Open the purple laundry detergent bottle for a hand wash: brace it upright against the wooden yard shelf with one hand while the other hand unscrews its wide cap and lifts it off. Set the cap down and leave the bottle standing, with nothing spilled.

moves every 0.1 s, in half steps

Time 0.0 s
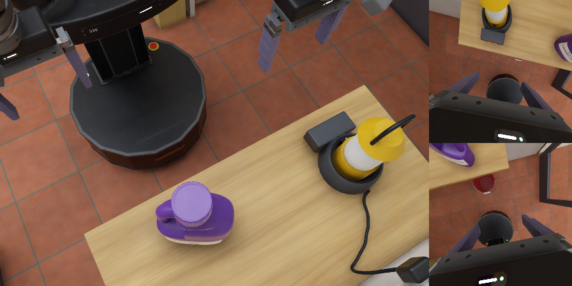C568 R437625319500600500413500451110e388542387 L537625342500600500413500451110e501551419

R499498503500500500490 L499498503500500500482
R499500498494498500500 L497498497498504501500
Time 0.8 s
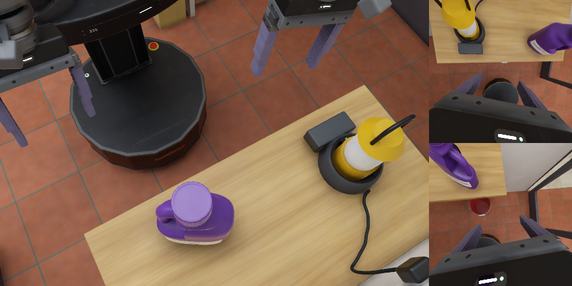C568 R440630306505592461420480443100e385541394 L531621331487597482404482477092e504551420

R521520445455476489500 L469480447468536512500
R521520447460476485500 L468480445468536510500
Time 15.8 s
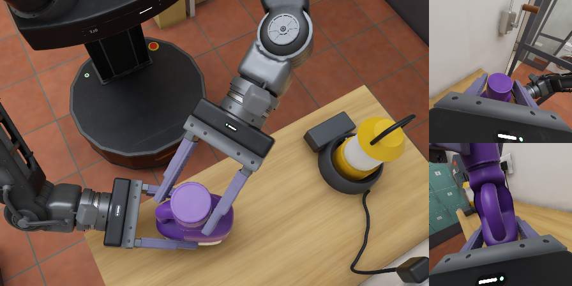C568 R496657274596526494494500400073e408580335 L491620270448544427419501558068e518570404

L499498503498524501460
L501498502500510500460
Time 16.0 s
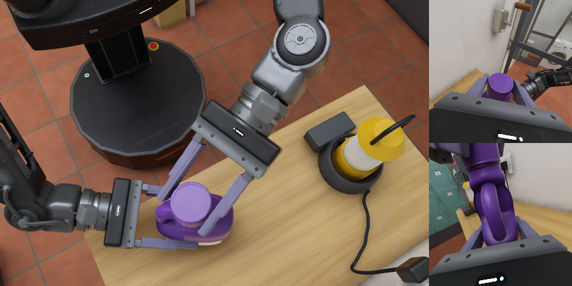C568 R496657274596526494494501400073e408580335 L491620271443544430422501563063e519573401

L499496503501502502460
L499498503500500500490
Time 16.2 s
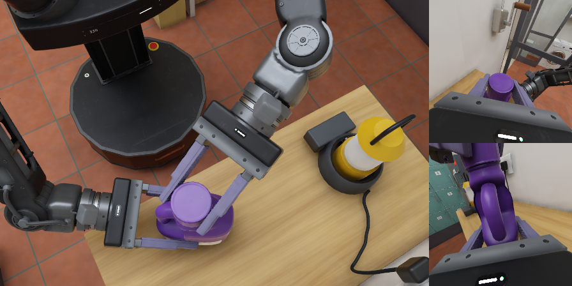C568 R496657274596526494494500400073e408580335 L491620271443544431423500564057e519574400

L499496503500494500490
L500496500501486502490
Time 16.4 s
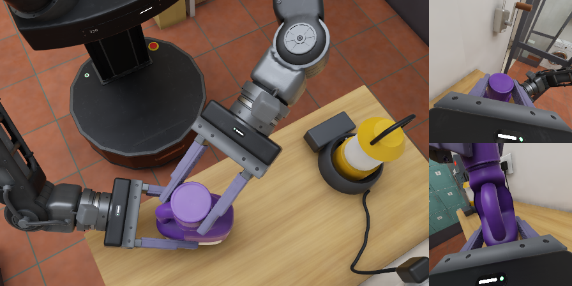C568 R496657274597526494494501400073e408580335 L491620270444544430422501563057e518573401

L500496500498474501500
L502496499498462501500
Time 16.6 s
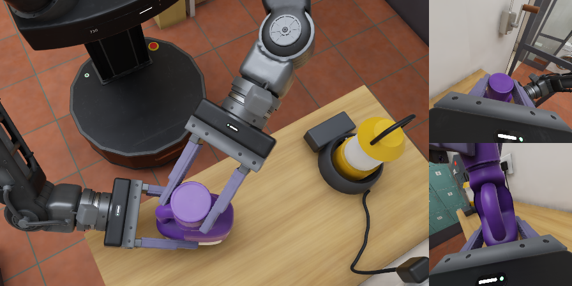C568 R496657274597525494494500400073e408580335 L492620270451544425417501555057e518570404

L504496499501452502500
L504498499501446502500
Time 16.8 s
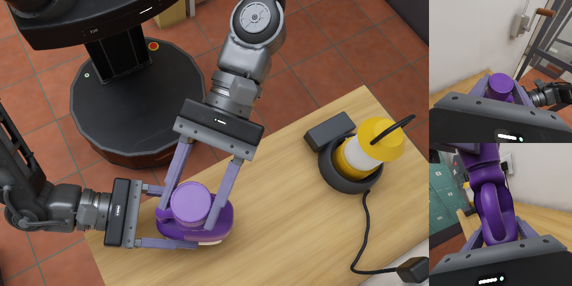C568 R496657274597525494494500400073e407580335 L493620270469544415406501534057e516565408

L502498499500444500500
L503498501500442500500
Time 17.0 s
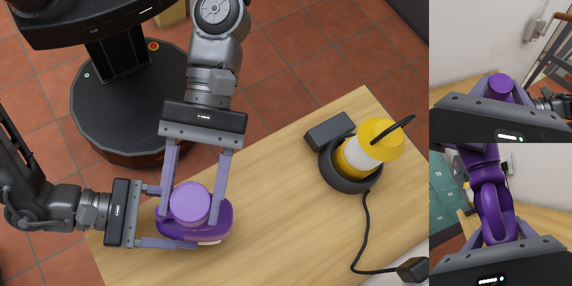C568 R496657274597525494494500400073e407580335 L493620270488544411401501513057e511561409

L503498501499442503500e422470486
L505496503499442503500e428486476
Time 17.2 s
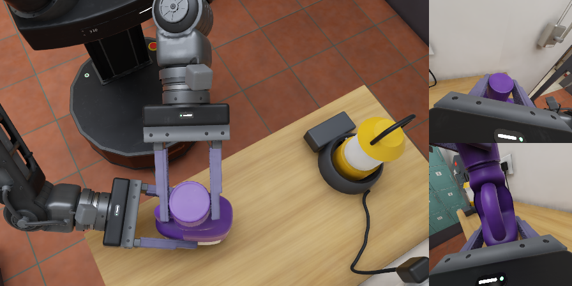C568 R496657274597525494494500400073e407580335 L494620270508543410400501491057e502557408

L505496503499442503500
L503496503498440501500
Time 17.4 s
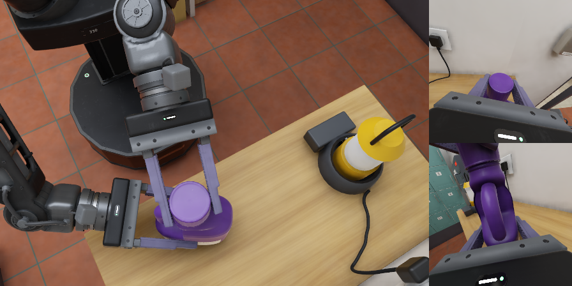C568 R496657274597525494494500400073e407580335 L495620270523544413403501475057e495557405

L501496504498440501500
L502496506498442501500
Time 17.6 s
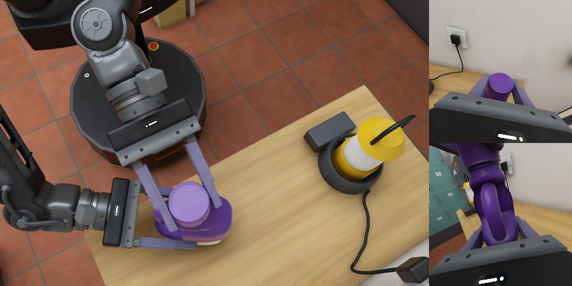C568 R496656274597525494494501400073e407580335 L496620270547544423414501448057e488559400

L502496506498444501500
L500498506498448501500
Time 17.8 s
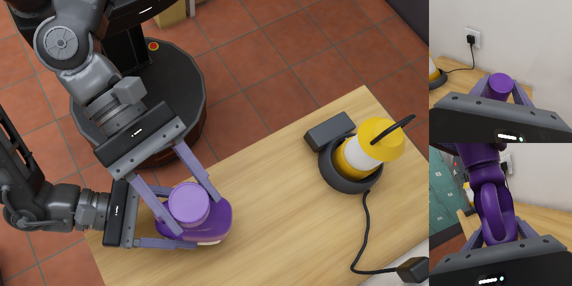C568 R496656274597525494494501400073e407580335 L497620271559544432424501435057e482564394

L497498505498458501500
L495498506498470501500
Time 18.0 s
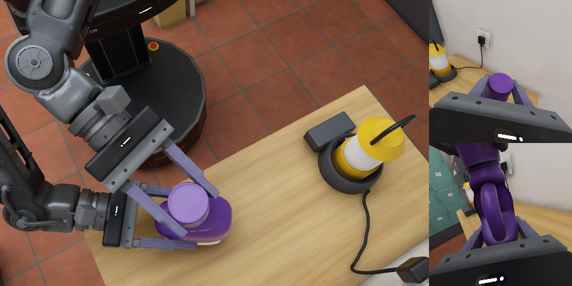C568 R496656274597525494494501400073e407580335 L497620271571543445438502421057e476570388

L495496504499482503500
L494492502
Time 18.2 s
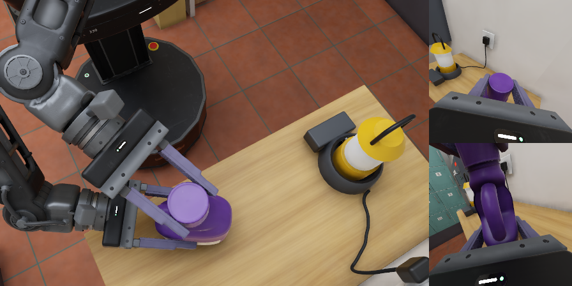C568 R496656274597525494494501400073e407580335 L498620271574543449443502418057e473574386

L494490502
hold
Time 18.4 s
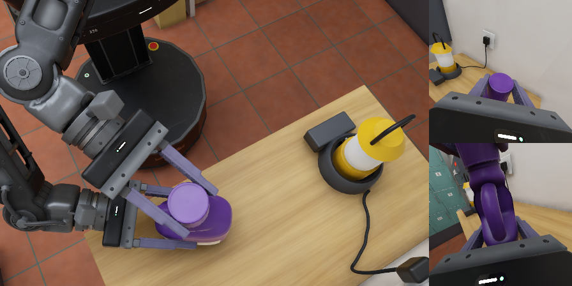C568 R496656274597525494494501400073e407580335 L498620271574543449443501418057e473574385

L492488502
hold
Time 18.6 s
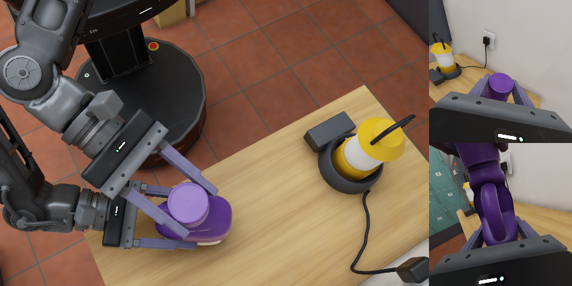C568 R496656274597525494494501400073e407580335 L497620271574543449443502418057e473574385

hold
R506502505 L494490502499500503511
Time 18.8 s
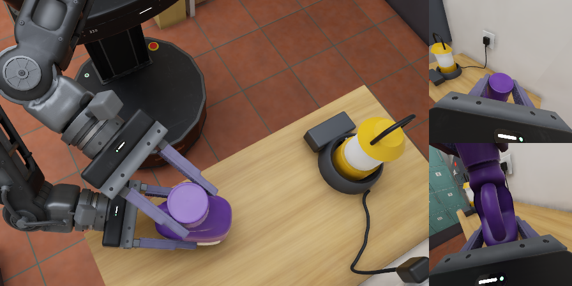C568 R496656274597525494494501400073e407580335 L497620271574543449443502418057e473574385

hold
hold
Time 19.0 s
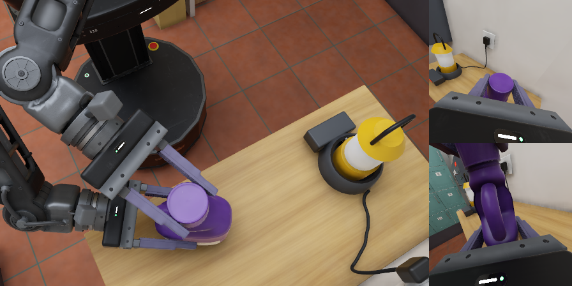C568 R496656274597525494494501400073e407580335 L497620271574543449443502418057e473574385

hold
L497492503
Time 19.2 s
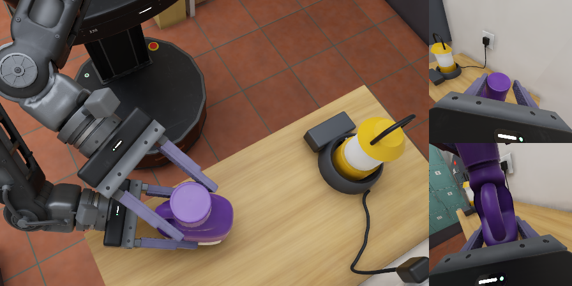C568 R496657274596526494494501400073e408580335 L497618271574543449443501418068e473574385

hold
L500500500498510501500
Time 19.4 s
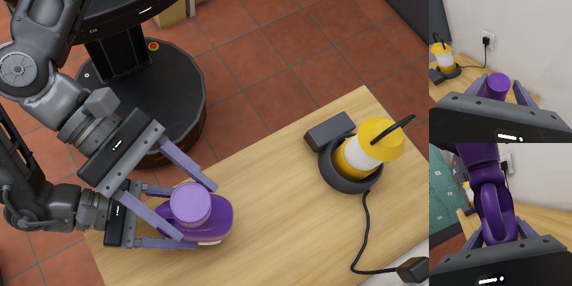C568 R496657274596526494494501400073e408580335 L496618271573543448442501419068e473574386

L499504498500528500500
L499508498500542500500
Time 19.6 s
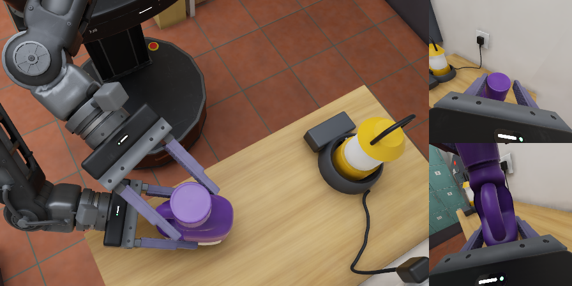C568 R496657274596526494494501400073e408580335 L496619271566543439432501427068e476569389

L497506497500548500500
L496502499501548502494
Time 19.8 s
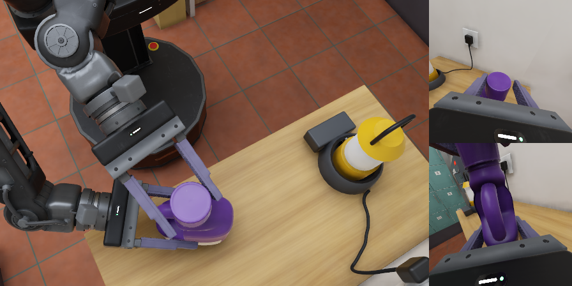C568 R496657274596526494494501400073e408580335 L496620270554543428420501440068e482563394

L496500499501546502500
L496498501500534500460
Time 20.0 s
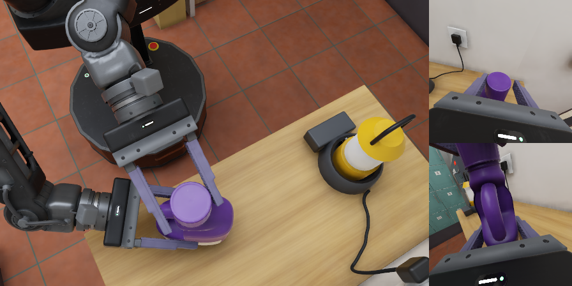C568 R496657274596526494494501400073e408580335 L496620270542544420411501454064e488559400

L499498503500516500460
L494498500500506500460
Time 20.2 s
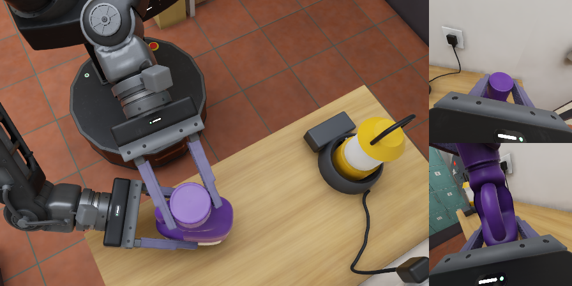C568 R496657274596526494493501400073e408580335 L496620270539543419410501457056e490558402

L494498500500502500490
L496498501500490500490
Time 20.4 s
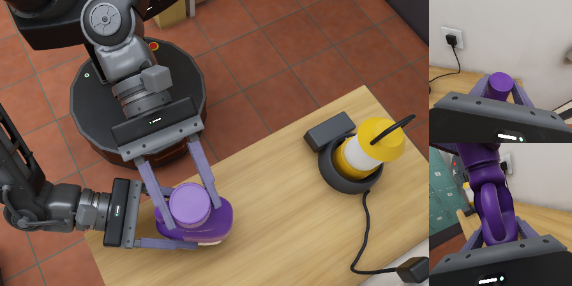C568 R496657274596526494493501400073e408580335 L496620270539543419410501457056e490558402

L498498501498474501490
L501498502498460501500
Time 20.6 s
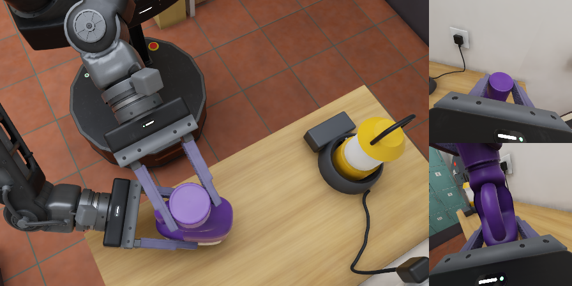C568 R496656274597525494494501400073e407580335 L496620270549543424416501446056e487560399

L501498504498450501500
L501498504498450501500
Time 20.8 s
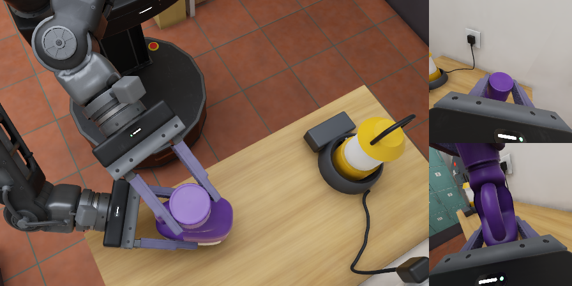C568 R496656274597525494493502400073e407580335 L497619271563543435428501431056e482564394

L499498504498454501500
L497496505498466501500
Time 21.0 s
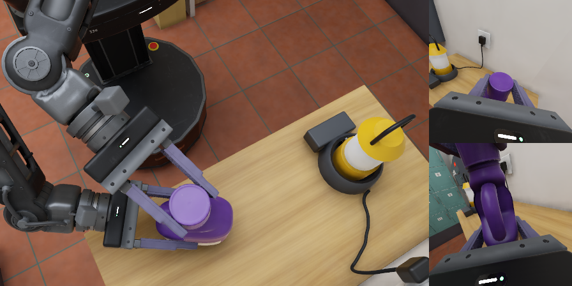C568 R496656274597525494493502400073e407580335 L497619271572543446440501420056e476571388

L495492506498484501500
L495490504
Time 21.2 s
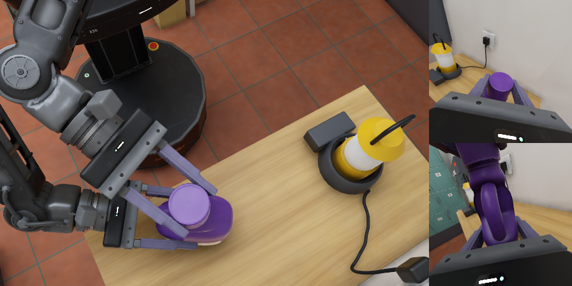C568 R496656274597525494493501400073e407580335 L497619271574543449443501418056e473574385

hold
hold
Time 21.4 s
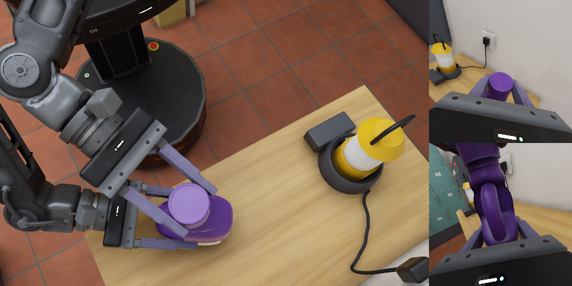C568 R496656274597525494493501400073e407580335 L497619271574543449443501418056e473574386

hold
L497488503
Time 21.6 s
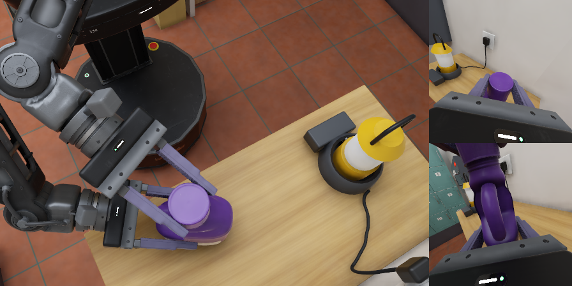C568 R496656274597525494493501400073e407580335 L497618271574543449443501418056e473574386

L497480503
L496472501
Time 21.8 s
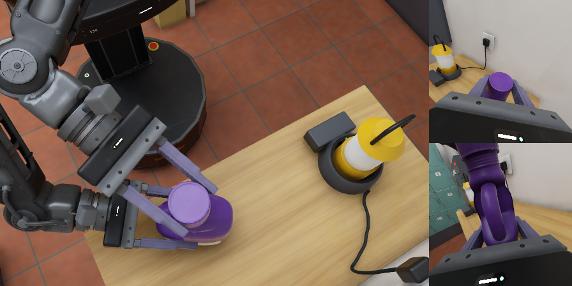C568 R496657274597525494493501400073e407580335 L497616271574543449443501418058e473573386

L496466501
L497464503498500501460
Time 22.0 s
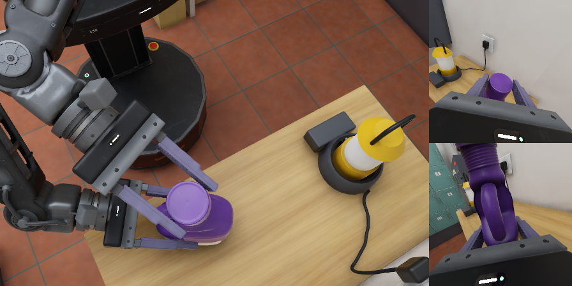C568 R496657274596526494494501400073e408580335 L497614271574543448443501418061e473573386

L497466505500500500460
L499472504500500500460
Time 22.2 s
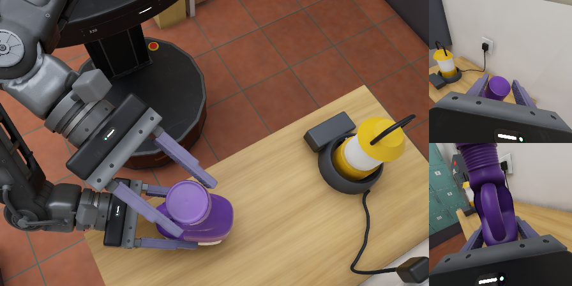C568 R496657274596526494494501400073e408580335 L496609271574543448442501418062e473572387

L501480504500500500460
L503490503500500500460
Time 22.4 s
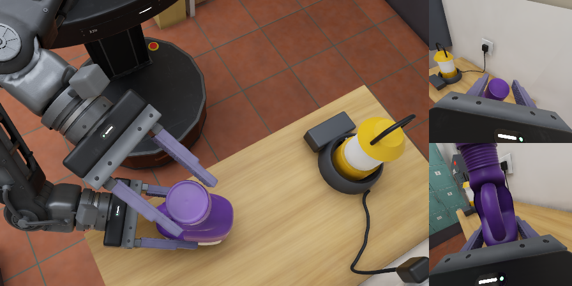C568 R496657274596526494494501400073e408580335 L496608271574543448442501418062e473572387

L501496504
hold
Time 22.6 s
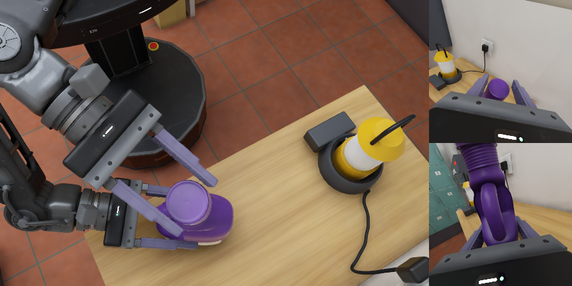C568 R496657274596526494494501400073e408580335 L496608271574543448442501418059e473572387

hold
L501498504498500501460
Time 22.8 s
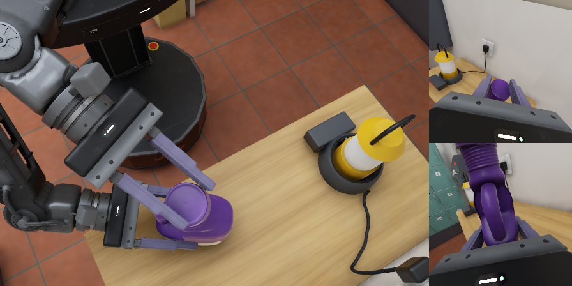C568 R496657274597525494493501400073e408580335 L497607271574543448442501418046e473572387

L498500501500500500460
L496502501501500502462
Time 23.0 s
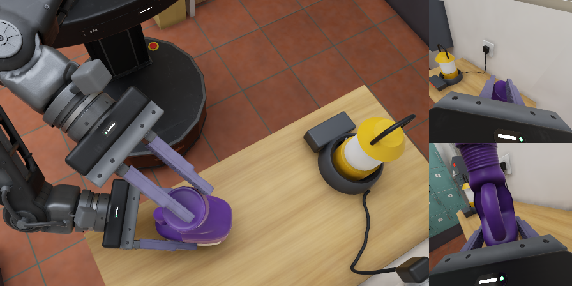C568 R496656274597525494493503400073e407580335 L497607272574543449443500418029e473572387

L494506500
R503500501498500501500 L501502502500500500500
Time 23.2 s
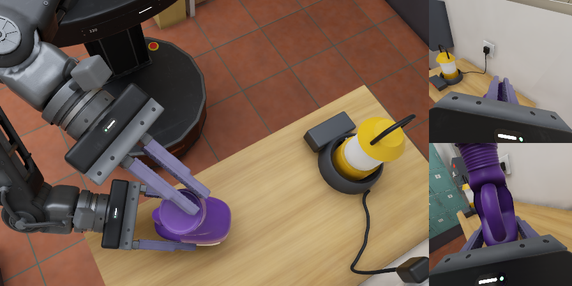C568 R495656273597525494493505400073e407580335 L498605272575542449443500417008e473571387

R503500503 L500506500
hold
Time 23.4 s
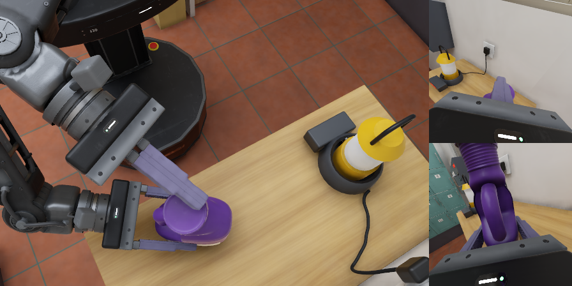C568 R496656273597525494493504400073e407580335 L498605272575542449444500417000e473572387

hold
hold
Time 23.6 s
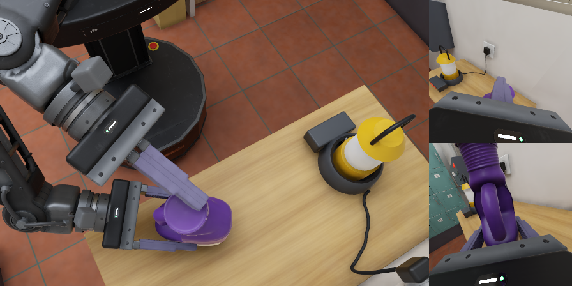C568 R496656273597525494493504400073e407580335 L498606272575542449444500417000e473572387

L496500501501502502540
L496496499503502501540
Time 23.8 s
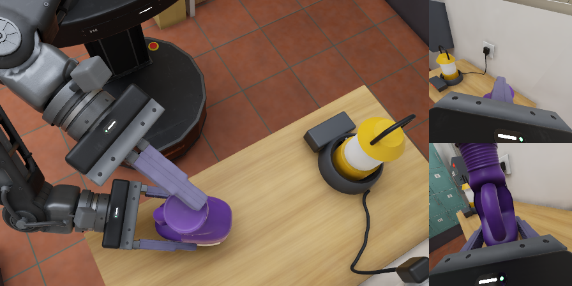C568 R496656273597525494493504400073e407580335 L498605272575542449443500418000e473572387

L494498495509508501540e492500500
L494500494515514500540
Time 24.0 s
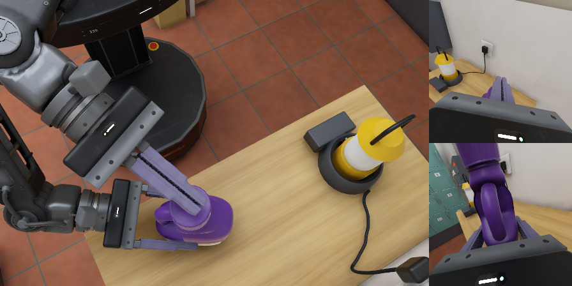C568 R496656274596526494493502400073e407580335 L497606271573544448441503419002e472572387

L491502490520518498540
L490506488525522499540
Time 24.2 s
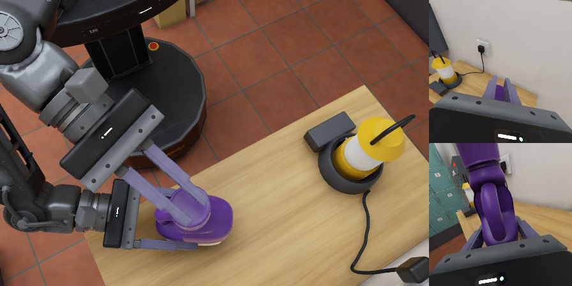C568 R496656274597525494493503400073e408580335 L496606269569549447435512425025e473572387

L488508487527524500540
L490506486527524498540
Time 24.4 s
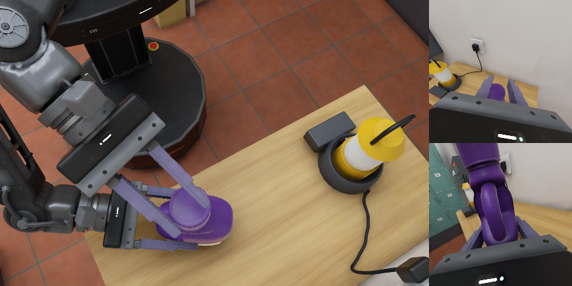C568 R496656274597525494493503400073e407580335 L495607268566553446430517431038e474573386

L490506488523520499540
L491504492519516500533
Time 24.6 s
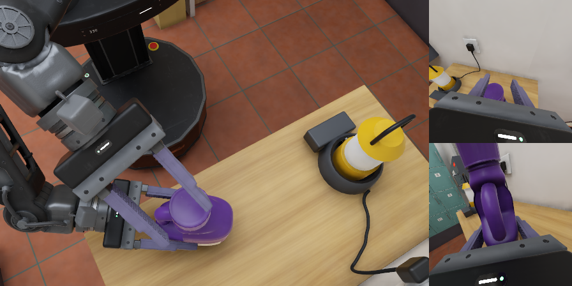C568 R496656274597525494493503400073e407580335 L494608266562558446425524439056e474575384

L497500497
L501500502502502499500
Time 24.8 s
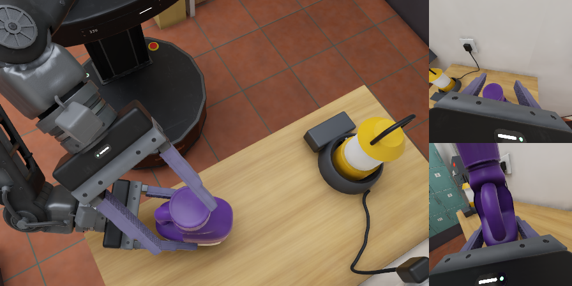C568 R496656273597525494493503400073e407580335 L493608265560560447422526443079e474577383

hold
hold
